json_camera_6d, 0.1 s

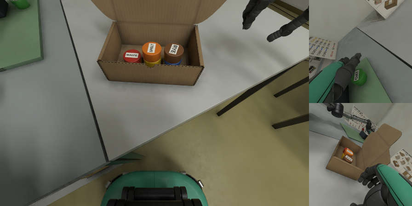R 236 -164 250, -24 37 90, -91 -40 -8, 50, tips 15 14 124, 21 79 125, 4 80 125, -13 80 122, -27 82 109. L -514 -378 425, -7 30 95, 40 88 -25, 20, tips 55 -103 76, 23 -123 115, 4 -154 102, -15 -124 115, -39 -121 87. Base. Head 0 34. Camera 981, 0 -44 -90
{"right": {"position": [0.236, -0.164, 0.250], "rotation": [-0.331, 0.839, -0.432, -0.913, -0.401, -0.081], "gripper": 0.050, "thumb": [0.015, 0.014, 0.124], "index": [0.021, 0.079, 0.125], "middle": [0.004, 0.080, 0.125], "ring": [-0.013, 0.080, 0.122], "little": [-0.027, 0.082, 0.109]}, "left": {"position": [-0.514, -0.378, 0.425], "rotation": [0.912, -0.368, 0.181, 0.405, 0.880, -0.248], "gripper": 0.020, "thumb": [0.055, -0.103, 0.076], "index": [0.023, -0.123, 0.115], "middle": [0.004, -0.154, 0.102], "ring": [-0.015, -0.124, 0.115], "little": [-0.039, -0.121, 0.087]}, "base": [0.000, 0.000, 0.000], "head": [-0.002, 0.601]}

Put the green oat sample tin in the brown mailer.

{"right": {"position": [0.236, -0.164, 0.250], "rotation": [-0.330, 0.839, -0.432, -0.912, -0.401, -0.081], "gripper": 0.050, "thumb": [0.015, 0.015, 0.124], "index": [0.021, 0.079, 0.125], "middle": [0.004, 0.080, 0.125], "ring": [-0.013, 0.080, 0.121], "little": [-0.027, 0.082, 0.109]}, "left": {"position": [-0.522, -0.385, 0.451], "rotation": [0.912, -0.365, 0.186, 0.400, 0.890, -0.218], "gripper": 0.021, "thumb": [0.056, -0.103, 0.076], "index": [0.023, -0.123, 0.115], "middle": [0.004, -0.153, 0.102], "ring": [-0.014, -0.124, 0.114], "little": [-0.040, -0.121, 0.086]}, "base": [0.000, 0.000, 0.000], "head": [-0.002, 0.602]}
